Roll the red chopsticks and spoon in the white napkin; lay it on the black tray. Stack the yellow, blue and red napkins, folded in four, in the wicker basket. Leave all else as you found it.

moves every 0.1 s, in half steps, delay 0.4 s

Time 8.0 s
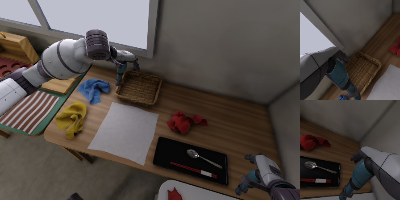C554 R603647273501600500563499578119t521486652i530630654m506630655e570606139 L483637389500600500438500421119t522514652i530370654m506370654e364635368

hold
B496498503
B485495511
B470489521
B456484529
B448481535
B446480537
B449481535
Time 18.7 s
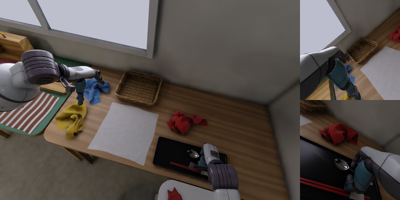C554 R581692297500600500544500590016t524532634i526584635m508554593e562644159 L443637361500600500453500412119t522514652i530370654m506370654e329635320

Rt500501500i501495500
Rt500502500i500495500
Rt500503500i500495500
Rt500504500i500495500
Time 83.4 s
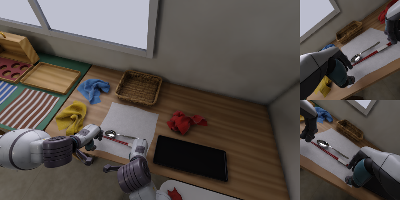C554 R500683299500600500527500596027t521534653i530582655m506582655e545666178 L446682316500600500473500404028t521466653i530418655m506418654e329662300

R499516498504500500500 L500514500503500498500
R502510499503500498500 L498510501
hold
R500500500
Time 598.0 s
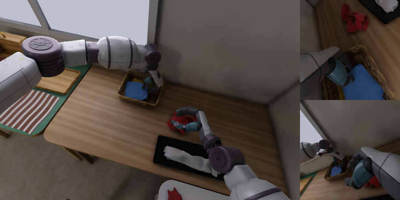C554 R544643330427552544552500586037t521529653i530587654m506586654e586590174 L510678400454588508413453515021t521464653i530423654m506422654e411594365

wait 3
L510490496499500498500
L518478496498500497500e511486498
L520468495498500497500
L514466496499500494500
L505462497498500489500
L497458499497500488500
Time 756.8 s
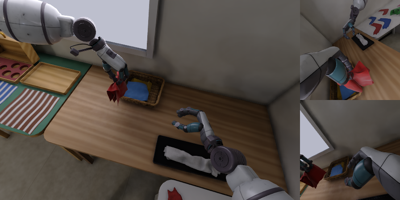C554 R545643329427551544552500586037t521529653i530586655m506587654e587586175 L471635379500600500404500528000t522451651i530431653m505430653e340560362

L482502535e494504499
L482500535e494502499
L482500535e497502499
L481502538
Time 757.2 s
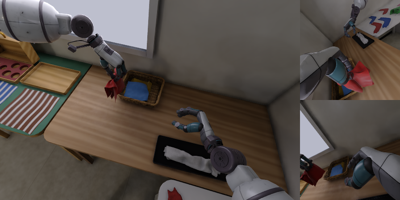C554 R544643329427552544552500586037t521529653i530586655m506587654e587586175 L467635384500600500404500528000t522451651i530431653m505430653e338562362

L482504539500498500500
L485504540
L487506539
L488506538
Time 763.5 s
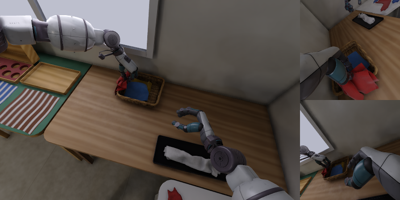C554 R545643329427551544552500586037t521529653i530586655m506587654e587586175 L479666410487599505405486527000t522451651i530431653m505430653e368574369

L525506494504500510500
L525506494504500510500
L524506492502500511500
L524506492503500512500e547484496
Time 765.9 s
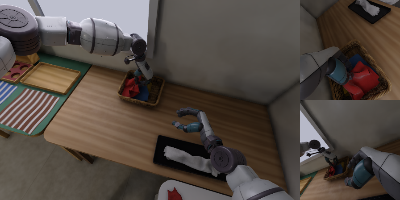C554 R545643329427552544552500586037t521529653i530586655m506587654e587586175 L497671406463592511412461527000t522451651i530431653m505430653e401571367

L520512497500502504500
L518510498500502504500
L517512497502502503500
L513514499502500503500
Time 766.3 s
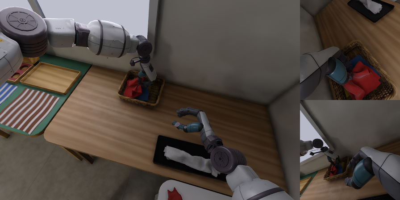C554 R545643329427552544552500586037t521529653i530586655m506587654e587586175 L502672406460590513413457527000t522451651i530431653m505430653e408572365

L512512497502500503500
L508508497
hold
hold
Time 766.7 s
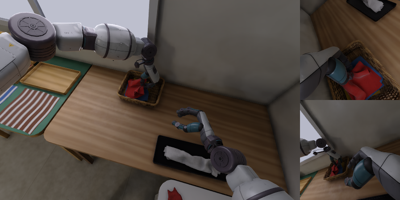C554 R545643329427552544552500586037t521529653i530586655m506587654e587586175 L505674406457589514415455527000t522451651i530431653m505430653e414575364

hold
hold
Lt501493498i499505498m501502499
Lt500503500i499497500m500495500
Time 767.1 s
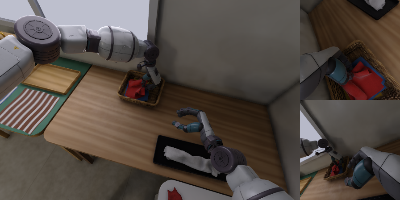C554 R545643329427551544552500586037t521529653i530586655m506587654e587586175 L507676405456588515416453527000t522451651i530431653m505430653e416576363

Lt499513502i500488501m500488501
Lt499517502i500485501m500486501
Lt499515502m500490501
Lt500508501
Lt500503500
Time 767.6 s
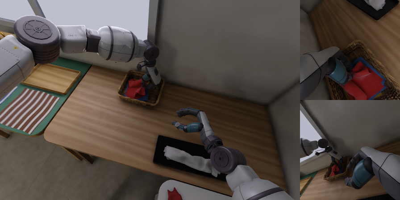C554 R545643329427551544552500586037t521529653i530586655m506587654e587586175 L507676405456588515416453527003t522452651i530430653m506428653e416576363

hold
hold
hold
hold
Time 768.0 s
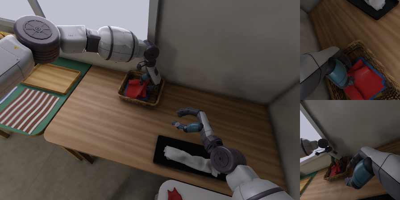C554 R545643329427551544552500586037t521529653i530586655m506587654e587586175 L507676405456588515416453527033t521469653i530416654m506416654e416576363

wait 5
L509496499498500501500
L517492497
L522490493e516510495
L522488493e514510496
L520488495e513506494
L520484495
L522482493499500498500
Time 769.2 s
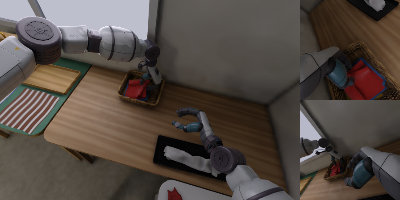C554 R544643329427552544552500586037t521529653i530586655m506587654e587586175 L508675405455588514416453527033t521469653i530416654m506416654e418577362

L522480491500500496500
L518476491499500494500
L515474493499500494500
L508472495499500494500
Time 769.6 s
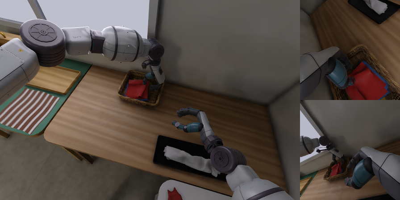C554 R545643329427551544552500586037t521529653i530586655m506587654e587586175 L513673404455588514416453527033t521469653i530416654m506416654e421578361

L503472498496500493500
L498472501496500493500
L497474502499500494500e483482506
L498474501499500494500e484482505
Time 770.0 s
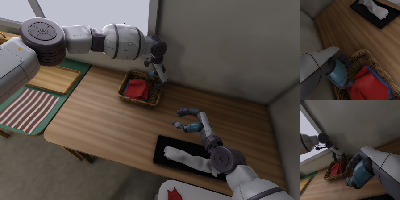C554 R545643329427551544552500586037t521529653i530586655m506587654e587586175 L517668402459590513414456528033t521469653i530416654m506416654e421576361

L500474500499500494500e484488505
L500474500497500495500e483492503
L498478501497500495500e486492504
L498486501e494490501
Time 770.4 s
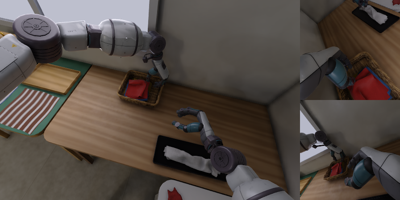C554 R545643329427551544552500586037t521529653i530586655m506587654e587586175 L517662402463592512412461529033t521469653i530416654m506415654e418574362

L500496500e497496499
hold
hold
hold
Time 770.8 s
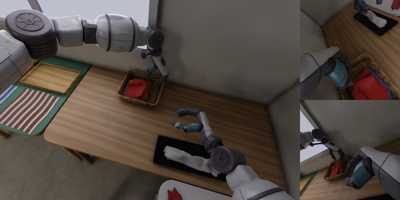C554 R545643329427551544552500586037t521529653i530586655m506587654e587586175 L518657402467594510411465529033t521469653i530416654m506415654e415571363

hold
L491502501501494497500t500497500i500502500m500503500
L481502500501488494500t500493500i500506500m500507500
L475502501500486493500t500490500i500509500m500510500
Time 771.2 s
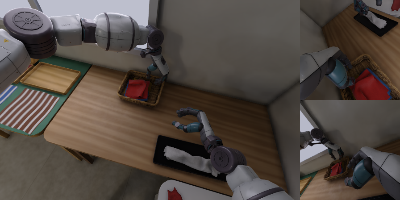C554 R545643329427551544552500586037t521529653i530586655m506587654e587586175 L518656402467594510411466529033t521469653i530416654m506415654e415571363

L474504500499486491500t500489500i500511500m500511500
L474506500499486491500i500504500m500505500
L474506500502486492500t500497500i500504500m500504500
L474506500502484492500t500501500i500501500m500501500
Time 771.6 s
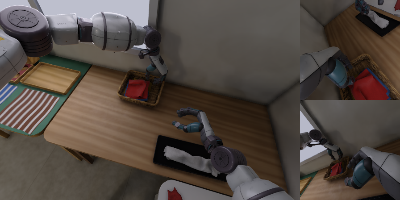C554 R545643329427551544552500586037t521529653i530586655m506587654e587586175 L515657402469595509409467524025t521464653i530419654m506420655e411570364

L474506500499482491500t500498499i500504499m500503499e452486506
L469508500499482491500t500500501i500501500m500501500
L469510500501482490500t500499500m500501500
L469512500501482490500t501494498i500504499m500502499
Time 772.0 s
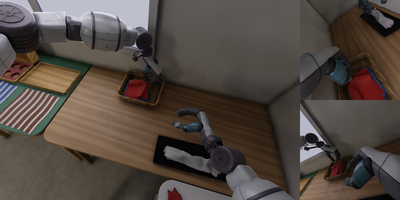C554 R545643329427551544552500586037t521529653i530586655m506587654e587586175 L510658402474596507405473514008t521456653i530427654m506428655e401569367

L469512503500482488500t500499500i500499500m501500500
L466512502500482488500i500500501m500499500
L466514502499482491500i500499501e453490501
L466514502499482491500e460486499
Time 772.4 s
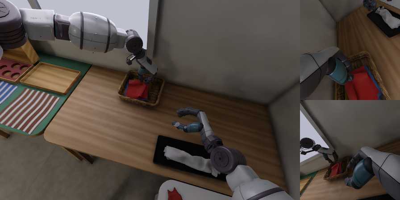C554 R545643329427551544552500586037t521529653i530586655m506587654e587586175 L504660401480598504402480501006t521456653i530428654m506430654e390566368

L463518502501482490500
L463516502501482490500
L463520502499482491500
L467520504500482493500e460504499
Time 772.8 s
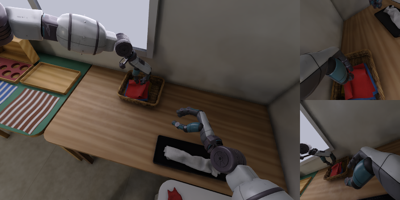C554 R544643329427552544552500586037t521529653i530586655m506587654e587586175 L498662402487599501402487488006t521455653i530429655m506429654e380565369

L472520504502484492500e457520499
L476522503502484492500e462522500
L480522503500484493500e471518499
L487522501500490493500e477524500
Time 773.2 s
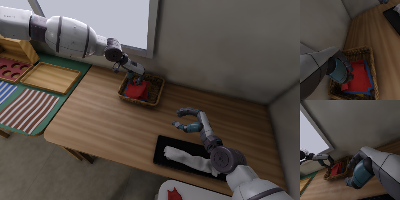C554 R544643329427551544552500586037t521529653i530586655m506587654e587586175 L490666402493600500403494475005t521455653i530429655m506429654e371563368

L493520504500494496500e484524501
L493526504e494522501
L497522507e501516502
L497526507
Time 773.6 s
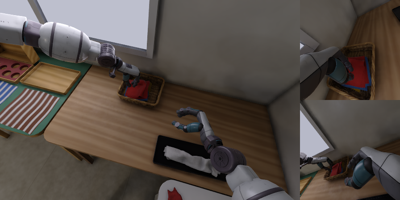C554 R545643329427551544552500586037t521529653i530586655m506587654e587586175 L486671403499600500407499464005t521455653i530429655m506429654e363566368

L499526506
L501516502
hold
hold
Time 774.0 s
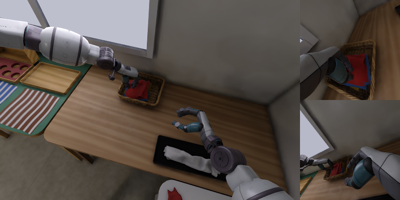C554 R545643329427552544552500586037t521529653i530586655m506587654e587586175 L485676404500600500407500463005t521455653i530429655m506429654e361571368

hold
L499500503
L501502506
L501504509
L502506511
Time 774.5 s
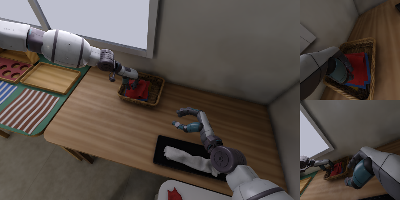C554 R545643329427551544552500586037t521529653i530586655m506587654e587586175 L485678404500600500407500463005t521455653i530429655m506429654e362573369

L502504511502498499500
L502504511
L502502511
L502500511
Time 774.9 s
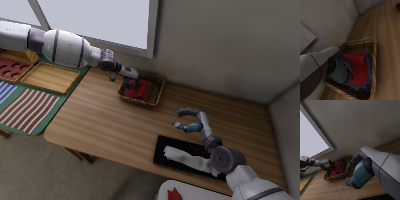C554 R545643329427551544552500586037t521529653i530586655m506587654e587586175 L485679405500600500407500463005t521455653i530429655m506429654e363574369

L503498512
L501500513
L502500511
L502500511
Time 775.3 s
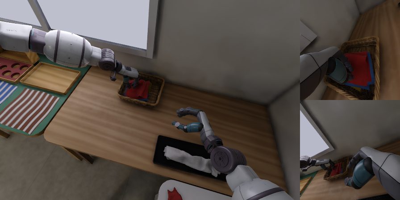C554 R545643329427552544552500586037t521529653i530586655m506587654e587586175 L485680408500600500408501462005t521455653i530429655m506429654e363575369

L503500512
L501500513
L502500511e507496500
L502500511
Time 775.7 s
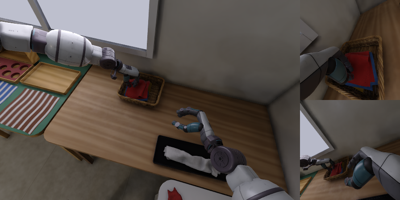C554 R545643329427552544552500586037t521529653i530586655m506587654e587586175 L486679410500600501407501462005t521455653i530429655m506429654e364575369

L503500512
L500502512
L503500508
hold
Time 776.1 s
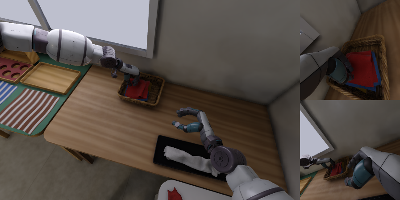C554 R545643329427552544552500586037t521529653i530586655m506587654e587586175 L486679413500600500408501462005t521455653i530429655m506429654e365576369

hold
hold
hold
L498500501
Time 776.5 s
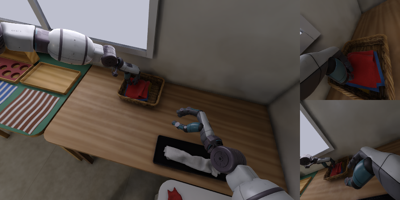C554 R545643329427552544552500586037t521529653i530586655m506587654e587586175 L487679415500600501408501462005t521455653i530429655m506429654e366576369

L499500503
L501500506
L503500508498502501500
L502500511
L502500511
L501500513
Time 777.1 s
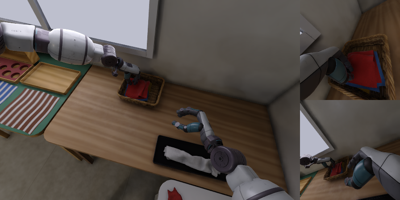C554 R545643329427551544552500586037t521529653i530586655m506587654e587586175 L486679415500600501408501462005t521455653i530429655m506429654e366577369

L503498512
L502500511
L502500511
L502500511
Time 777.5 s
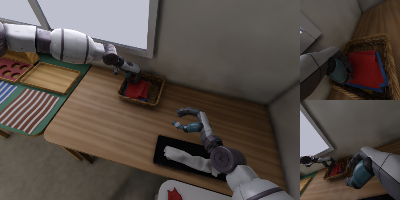C554 R545643329427552544552500586037t521529653i530586655m506587654e587586175 L487679417500600500407500463005t521455653i530429655m506429654e367578369

L503500508
hold
hold
hold
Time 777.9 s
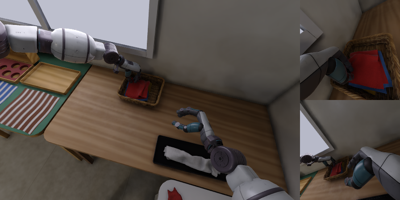C554 R545643329427552544552500586037t521529653i530586655m506587654e587586175 L487679420500600500407500463005t521455653i530429655m506429654e368579369

L499486503
L501472506
L503464505e500480500
L504464502500502500500e500480500
L506462499500504500500e500482500
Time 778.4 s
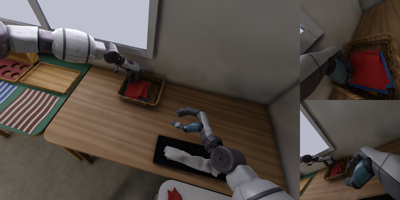C554 R545643329427551544552500586037t521529653i530586655m506587654e587586175 L488679420500600500407500463005t521455653i530429655m506429654e368580369

L508462495500506500500
L514462489500508500500
L518464487500508500500
L520466483500508500500
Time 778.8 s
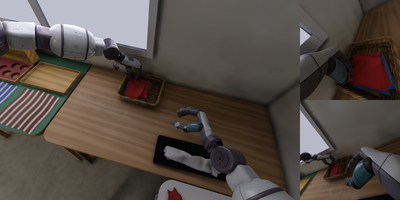C554 R545643329427551544552500586037t521529653i530586655m506587654e587586175 L488673421500600500407500463005t521455653i530429655m506429654e368577369

L522470479500506500500
L522474479500506500500
L521480480498506501500e511484498
L512488485e509488499
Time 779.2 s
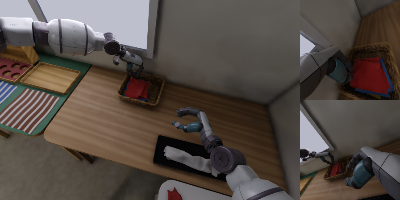C554 R545643329427551544552500586037t521529653i530586655m506587654e587586175 L491665419500600500405500468005t521455653i530429655m506429654e368574369

L506496494
hold
hold
R499496498t500499500i500501500m500501500 L486488492502496499500t500502500i500498500m500499500
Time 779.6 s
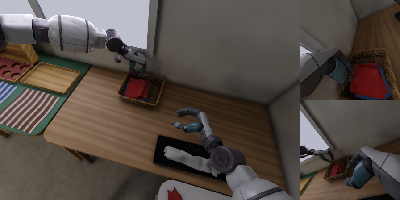C554 R545643329427551544552500586037t521529653i530586655m506587654e587586175 L495659415500600500404500472005t521455653i530429655m506429654e370572369

R500494496t500496500i500505500m500505500 L472476482502492496500t500505500i500495500m500495500
R499492494t500492500i500508500m500508500 L465466477502488496500t500508500i500492500m500492500
R496492493t500490500i500510500m500510500 L462468477502488496500t500510500i500490500m500489500
R497492495t500489500i500511500m500511500 L463468478502488496500t500511500i500489500m500489500e452462487
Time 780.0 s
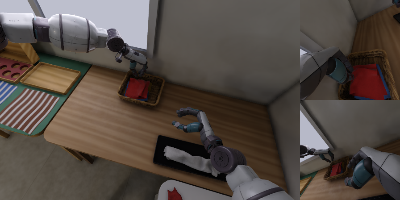C554 R545643329427551544552500586037t521529653i530586655m506587654e587586175 L496659414500600500404500473005t521455653i530429655m506429654e370571369

R500492496t500488500i500511500m500511500 L460472478501488497500t500512500i500488500m500489500e451462486
R500492496t500488500i500511500m500511500 L457472477501488497500t500512500i500488500m500489500
R500490496t501488500i500511500m500511500 L456472475502488496500t500512500i500489500m500489500
R497490495t501489500i500511500m500511500 L453474473502488496500t500512500i500489500m500489500
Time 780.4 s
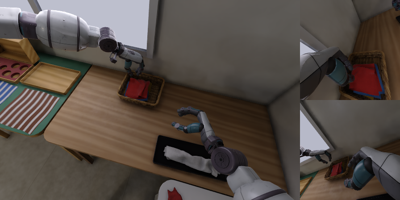C554 R544642328427551545552500586051t521522653i530594655m506594654e586585173 L490653410502600502406503466020t521462653i530422655m506421654e361565368

R497492495t500489500i500511500m500511500 L449478471501488497500t500512500i500489500m500489500
R499492494t500489500i500511500m500511500 L449480471501490497500t500512500i500489500m500489500e438490480
R499492494t500489500i500511500m500511500 L446480470501490497500t501511500i500489500m500489500e439488477
R499490494t500489499i500510499m500511500 L445480468502492499500t501511500i500489500m500489500
